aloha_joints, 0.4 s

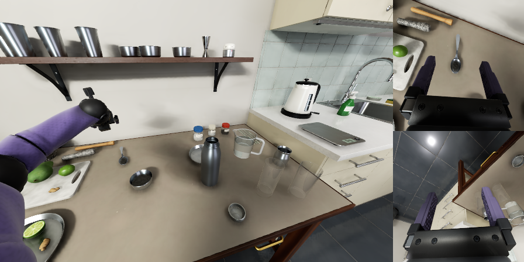R joints -11 135 39 92 -46 99 -151, 321 -231 358, 0 0 -100, 0 100 0, 68. L joints 85 87 -68 74 44 -64 -126, 364 605 255, 40 72 -57, 88 -48 0, 68. Torso joints 316. Camera 130 47 484, 76 44 -48, 50 -87 0
[1.487, 1.521, -1.180, 1.298, 0.766, -1.121, -2.199, 1.00, -0.189, 2.360, 0.674, 1.613, -0.802, 1.734, -2.641, 1.00, 0.316]

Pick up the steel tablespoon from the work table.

[1.452, 1.492, -1.198, 1.248, 0.756, -1.066, -2.170, 1.00, -0.190, 2.361, 0.674, 1.611, -0.802, 1.733, -2.642, 1.00, 0.316]
